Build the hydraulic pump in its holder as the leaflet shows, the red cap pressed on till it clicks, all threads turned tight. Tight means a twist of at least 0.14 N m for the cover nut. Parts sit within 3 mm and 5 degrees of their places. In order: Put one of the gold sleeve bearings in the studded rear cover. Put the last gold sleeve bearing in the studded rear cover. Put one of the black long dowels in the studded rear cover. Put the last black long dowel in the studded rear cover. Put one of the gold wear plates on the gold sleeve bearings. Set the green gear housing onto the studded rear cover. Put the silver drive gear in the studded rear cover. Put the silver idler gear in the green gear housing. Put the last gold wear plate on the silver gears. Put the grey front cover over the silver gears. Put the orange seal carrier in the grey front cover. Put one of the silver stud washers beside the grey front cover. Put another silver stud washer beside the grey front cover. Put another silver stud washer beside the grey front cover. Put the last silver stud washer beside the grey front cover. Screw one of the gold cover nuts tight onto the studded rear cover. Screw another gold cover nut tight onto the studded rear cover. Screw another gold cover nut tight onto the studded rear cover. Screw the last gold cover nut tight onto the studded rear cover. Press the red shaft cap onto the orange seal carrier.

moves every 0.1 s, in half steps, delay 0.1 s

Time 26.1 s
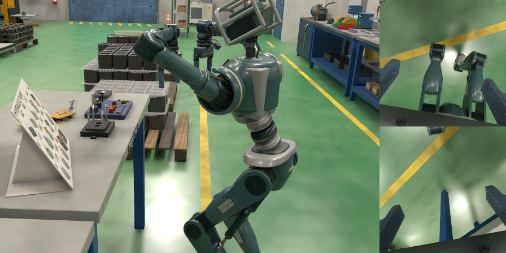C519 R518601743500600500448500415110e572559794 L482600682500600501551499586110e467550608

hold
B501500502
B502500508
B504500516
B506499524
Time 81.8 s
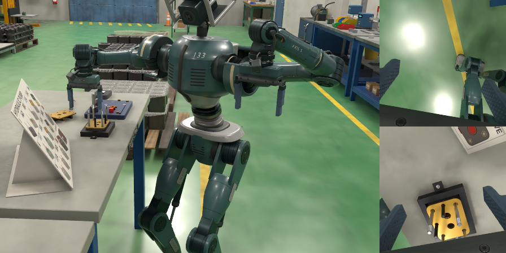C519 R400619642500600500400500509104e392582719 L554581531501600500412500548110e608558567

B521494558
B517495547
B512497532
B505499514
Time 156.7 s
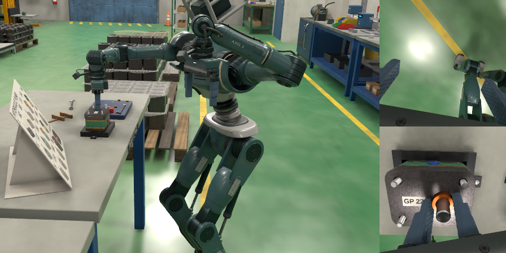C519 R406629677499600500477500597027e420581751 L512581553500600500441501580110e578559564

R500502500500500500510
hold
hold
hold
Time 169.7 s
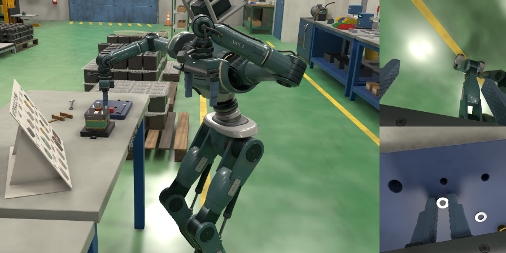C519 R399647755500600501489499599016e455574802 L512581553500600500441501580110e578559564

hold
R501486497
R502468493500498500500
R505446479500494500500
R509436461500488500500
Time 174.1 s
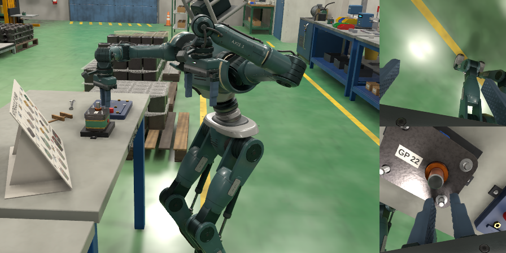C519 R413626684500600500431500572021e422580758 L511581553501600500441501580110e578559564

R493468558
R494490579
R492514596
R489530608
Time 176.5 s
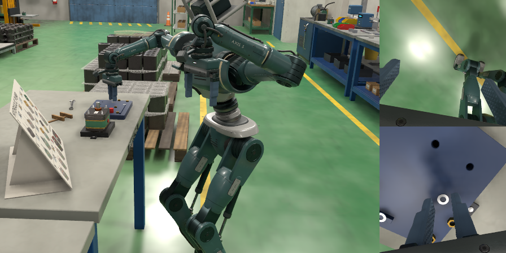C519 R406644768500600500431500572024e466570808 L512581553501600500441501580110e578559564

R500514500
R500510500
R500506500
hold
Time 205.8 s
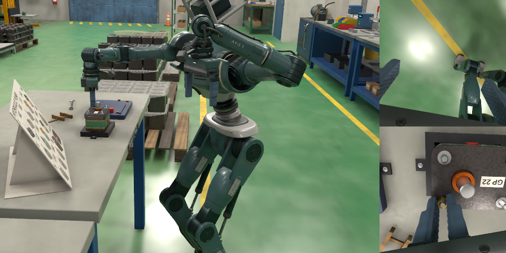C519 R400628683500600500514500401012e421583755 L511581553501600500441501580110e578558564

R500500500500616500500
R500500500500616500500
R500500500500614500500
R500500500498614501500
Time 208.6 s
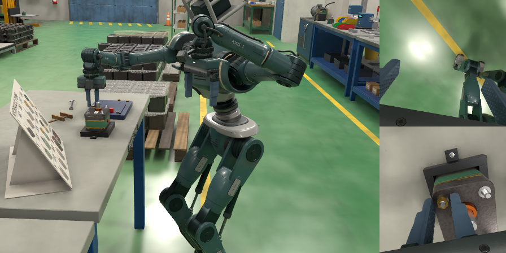C519 R400628683500600500600500498020e422590753 L512581553500600500441501580110e578559564

R500500500500408500500
R500500500500388500500
R500500500500386500500
R500500500500386500500
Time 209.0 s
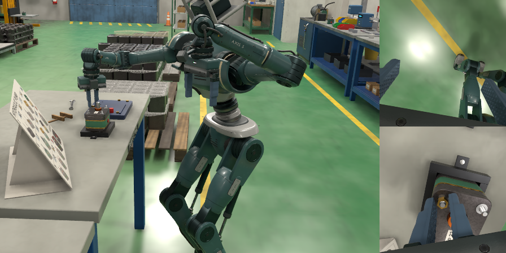C519 R400628683500600500585500553018e422589753 L512581553500600500441501580110e578559564

R500500500500386500500
R500498500500384500500
R500500500500384500500
R500500500500384500500e498488501
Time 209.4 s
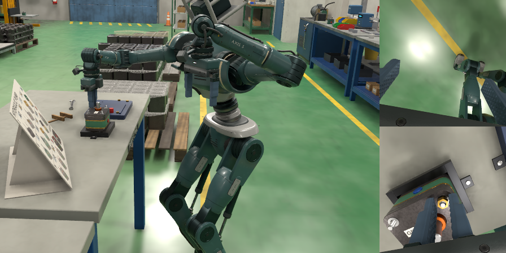C519 R400628683500600500515500599018e422588754 L512581553500600500441501580110e578559564

R500500500500384500500
R500500500500384500500
R500500500500384500500
R500500500500386500500
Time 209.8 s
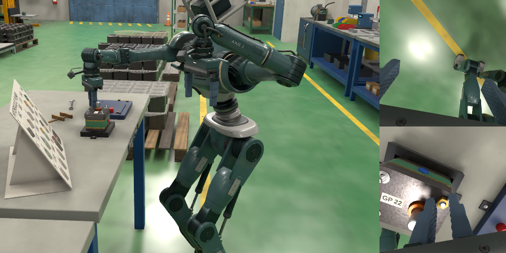C519 R400628683500600500433500574018e421586754 L512581553500600500441501580110e578558564

R500500500500386500500
R500500500500386500500
R500500500500386500500
R500500500500386500500
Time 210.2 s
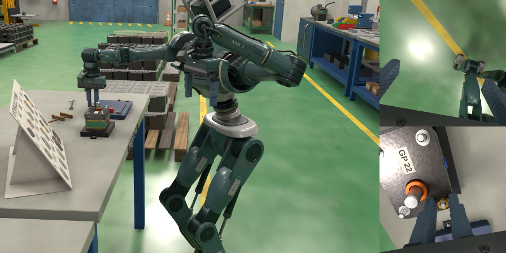C519 R400628683500600500400500497018e421585755 L512581553501600500441501580110e578558564

R500500500500384500500
R500500500500386500500
R500500500500384500500
R500500500500386500500
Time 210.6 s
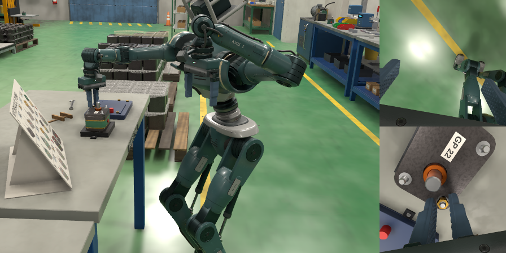C519 R400628683499600500438499421018e421584755 L512581553500600500441501580110e578558564

R500500500502384499500
R500500500502386499500
R500500500500392500500e499486503
R500500500500432500500
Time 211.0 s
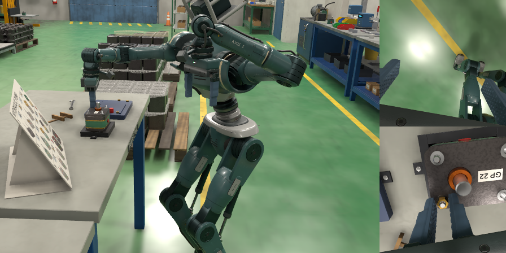C519 R400628683500600500520500402018e421583755 L512581553500600500441501580110e578558564

hold
hold
hold
R500500500499500498482
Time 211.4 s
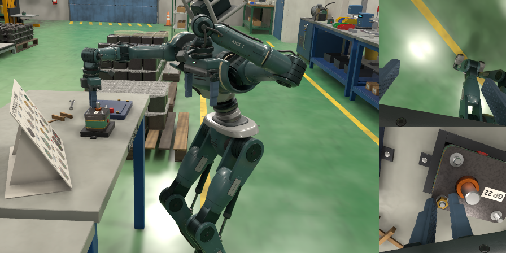C519 R400628683500600500548500412018e421581755 L512581553501600500441501580110e578559564

hold
R502500499500500500500
hold
R502500499500526500500
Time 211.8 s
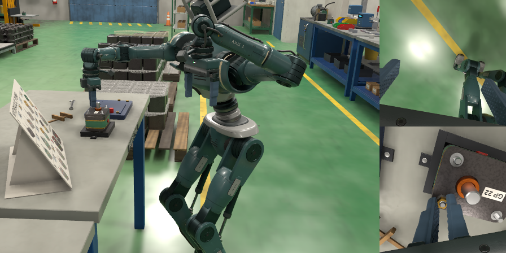C519 R400628683500600500548500412012e421581755 L511581553500600500441501580110e578559564

R500500500500572500500
R500500500500604500500
R500500500500614500500
R502500499500616500500
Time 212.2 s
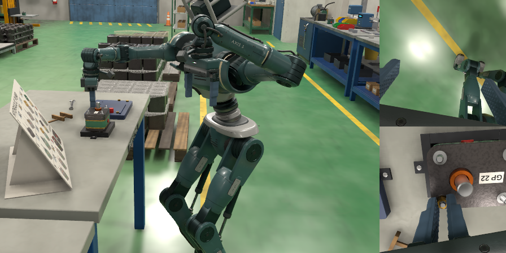C519 R400628683500600500504500400012e421582755 L512581553500600500441501580110e578559564

R502500499500614500500
R500500500500616500500
R500500500500614500500
R500500500500614500500
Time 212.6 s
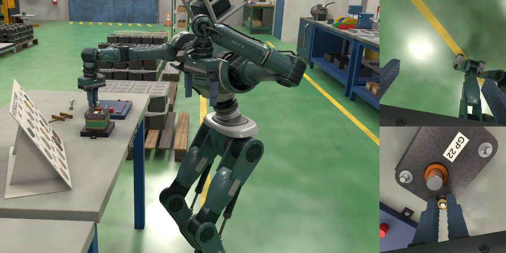C519 R400628683500600500426500433012e421583755 L511581553501600500441501580110e578559564

R500500500500616500500
R500500500500616500500
R500500500500614500500
R500500500500614500500
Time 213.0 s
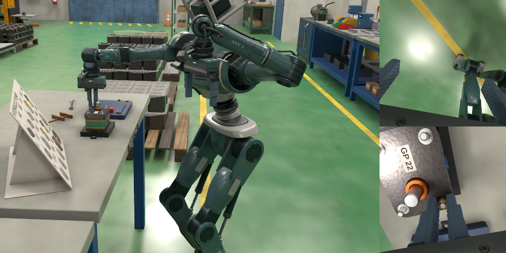C519 R400628683500600500401500514012e421584755 L512581553501600500441501580110e578559564

R500500500500616500500
R500500500500614500500
R500500500500614500500
R500500500500614500500
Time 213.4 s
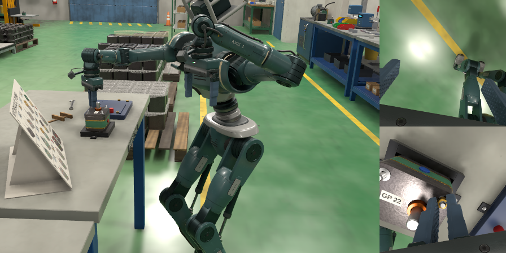C519 R400628683500600500447500585012e421586754 L512581553500600500441501580110e578559564

R500500500500614500500
R500500500500616500500
R500500500500616500500
R500500500500614500500
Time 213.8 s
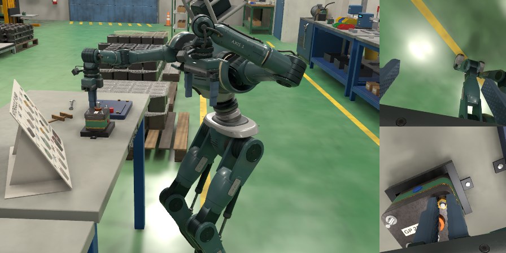C519 R400628683500600500531500595012e422588754 L512581553500600500441501580110e578559564

R500500500500614500500
R500500500500616500500
R500500500500614500500
R500500500500588500500
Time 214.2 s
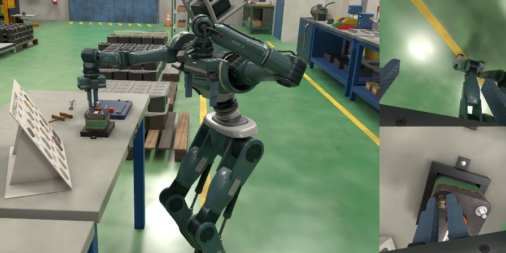C519 R400628683500600500593500538012e422590753 L512581553501600500441501580110e578559564

R500500500500544500500
hold
hold
R500500500500500500510
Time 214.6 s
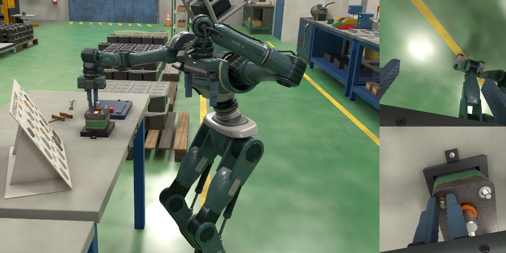C519 R400628683500600500600500498012e422591753 L512581553500600500441501580110e578559564

R500500500500500500506
hold
hold
R500500500500492500500
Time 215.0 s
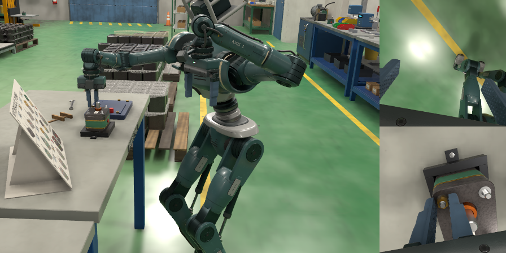C519 R400628683500600500600500498018e422591753 L512581553500600500441501580110e578559564

R500500500500450500500
R500500500500408500500
R500500500500390500500
R500500500500386500500e498482505
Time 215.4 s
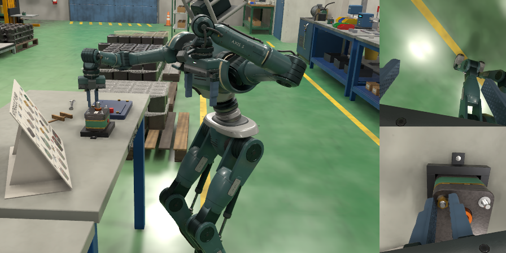C519 R400628683500600500594500534018e422590753 L512581553500600500441501580110e578559564

R500500500500384500500
R500498500500384500500
R500500500500386500500
R500500500500386500500
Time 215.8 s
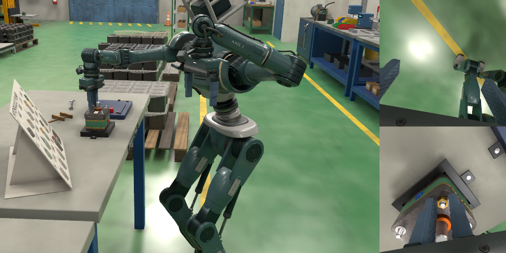C519 R400628683500600500535500594018e422587754 L512581553500600500441501580110e578559564

R500500500500384500500
R500500500500384500500
R500500500500386500500
R500500500500386500500
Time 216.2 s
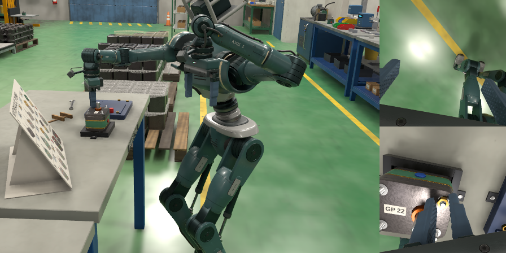C519 R400628683500600500451500587018e421586754 L512581553501600500441501580110e578559564

R500500500500384500500
R500500500500384500500
R500500500500386500500
R500500500500386500500
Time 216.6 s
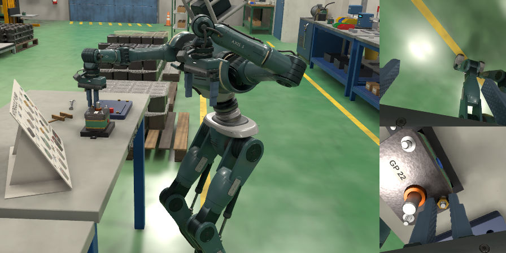C519 R400628683500600500402500518018e421585755 L512581553500600500441501580110e578559564

R500500500500384500500
R500500500500384500500
R500500500500384500500
R500500500500384500500
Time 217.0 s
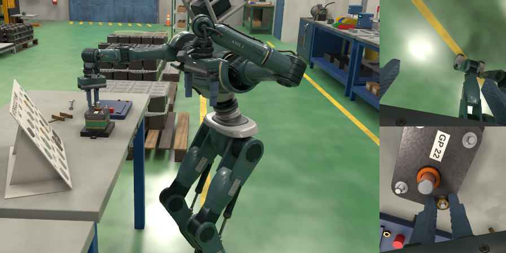C519 R400628683500600500422499437018e421584755 L512581553500600500441501580110e578559564

R500500500500384500500
R500500500500386500500
R500500500500384500500
R500500500502392499500
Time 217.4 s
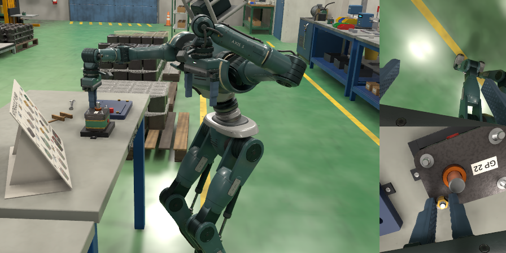C519 R400628683500600499498499400018e421583755 L512581553500600500441501580110e578559564

R500500500502434499500
R499500498500476500500
R500500500
hold
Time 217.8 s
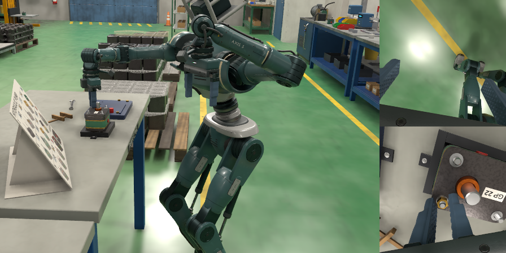C519 R400628683500600500548500413018e421583755 L512581553500600500441501580110e578559564

R500500500500500500482
hold
hold
hold
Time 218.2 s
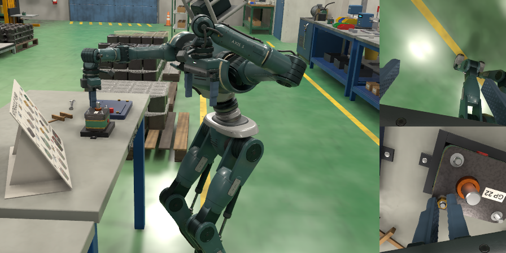C519 R400628683500600500549500413012e421583755 L512581553500600500441501580110e578559564

R500500500500508500500e500494500
R500500500500550500500e500496500
R500500500500592500500
R500500500500610500500
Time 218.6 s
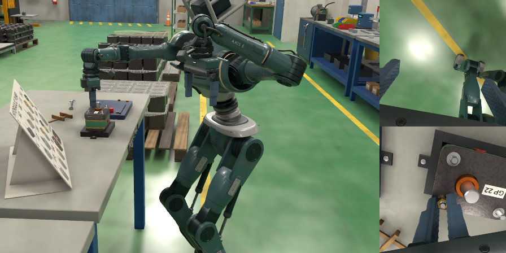C519 R400628683500600500534500406012e421582755 L511581553500600500441501580110e578558564

R500500500500614500500
R500500500500616500500
R500500500500616500500
R500500500500616500500
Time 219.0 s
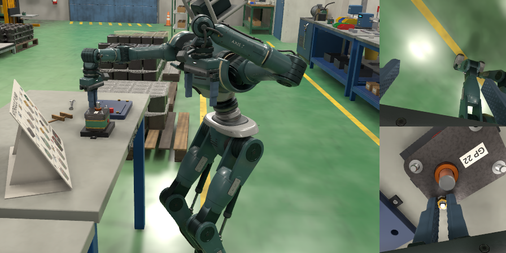C519 R400628683500600500452500412012e421583755 L512581553501600500441501580110e578558564

R500500500500616500500
R500500500500616500500
R500500500500614500500
R500500500500614500500
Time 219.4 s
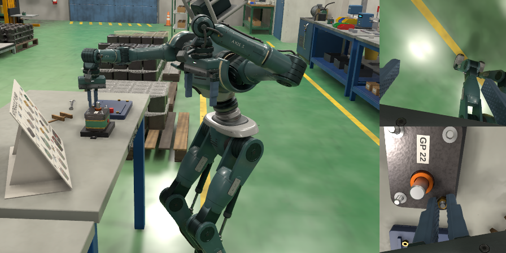C519 R400628683500600500402500481012e421585755 L512581553500600500441501580110e578558564

R500500500500616500500e499500496
R500500500500616500500
R500500500500614500500
R500500500500614500500
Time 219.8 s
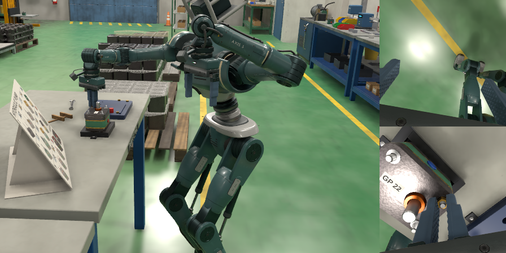C519 R400628683500600500423500563012e421585755 L512581553501600500441501580110e578558564

R500500500500616500500
R500500500500616500500
R500500500500614500500
R500500500500616500500
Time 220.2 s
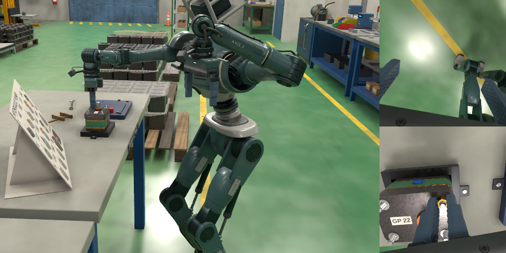C519 R400628683500600500498500600012e422587754 L511581553500600500441501580110e578558564

R500500500500616500500
R500500500500616500500
R500500500500614500500
R499500498500614500500
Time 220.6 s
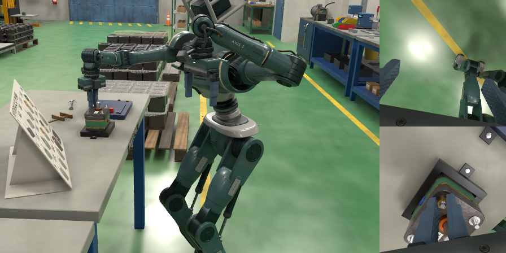C519 R400629683500600500576500565012e422589754 L512581553501600500441501580110e578558564

R499500498500606500500
R500500500500566500500
R500500500500524500500
hold
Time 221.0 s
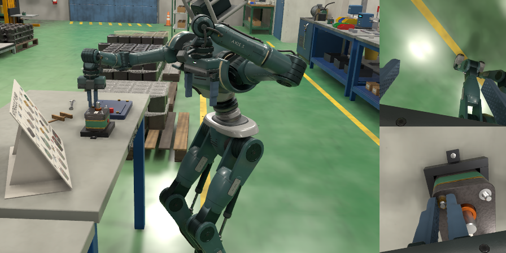C519 R400629683500600500600500500012e422591753 L512581553500600500441501580110e578558564

hold
R499500498500500500510
R499500498500500500506
R500500500500492500500
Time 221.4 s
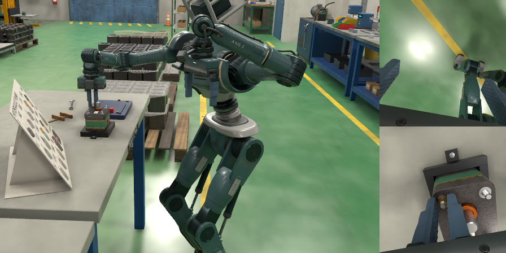C519 R400629683500600500600500498018e422591753 L512581553500600500441501580110e578558564

R501500502500452500500e498486505
R501500502500408500500
R500500500500388500500
R501500497500386500500
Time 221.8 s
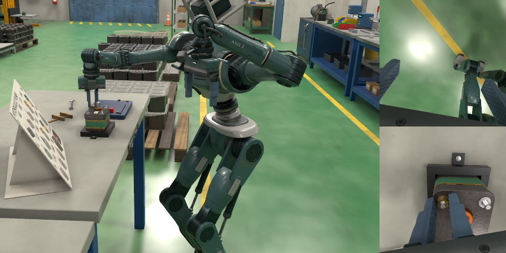C519 R400629683500600500594500533018e422589754 L512581553501600500441501580110e578559564

R500500500500386500500
R500500500500384500500
R500500500500384500500
R500500500500386500500
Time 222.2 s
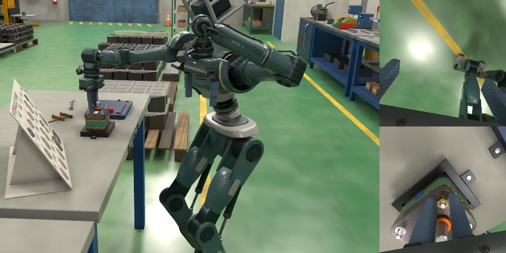C519 R400629683500600500535500594018e422587754 L512581553500600500441501580110e578559564

R500500500500386500500
R500500500500384500500
R500500500500386500500
R500500500500386500500
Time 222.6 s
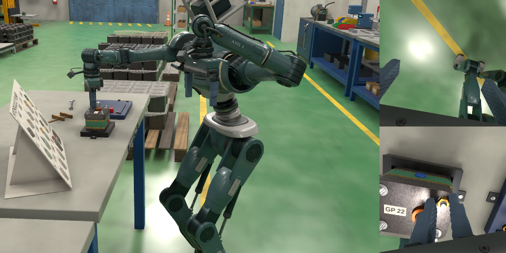C519 R400629683500600500451500587018e421586754 L512581553500600500441501580110e578559564

R500500500500384500500
R500500500500386500500
R500500500500386500500
R500500500500386500500
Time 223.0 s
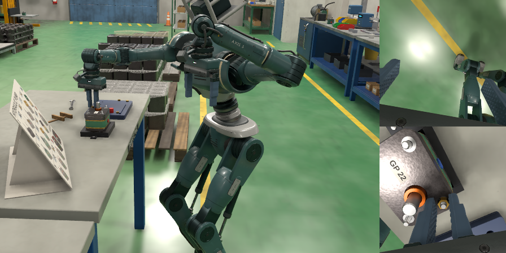C519 R400629683500600500402500518018e421585754 L512581553500600500441501580110e578559564

R500500500500386500500
R500500500500386500500
R500500500500386500500
R500500500500386500500
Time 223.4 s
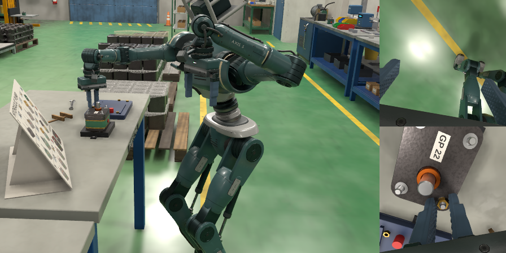C519 R400629683500600500423500437018e421584755 L512581553500600500441501580110e578559564

R500500500500384500500
R500500500500384500500e499486504
R500500500500384500500
R500498500500394500500
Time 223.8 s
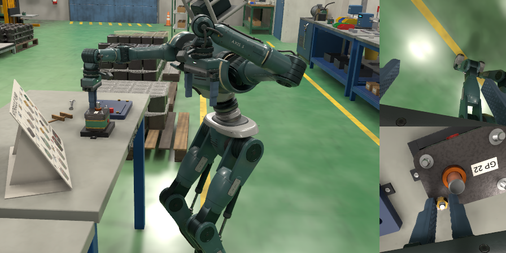C519 R400629683500600500499499400018e421582755 L512581553501600500441501580110e578558564

R500500500502434499500
R500500500502476499500
R500500500500496500500
hold
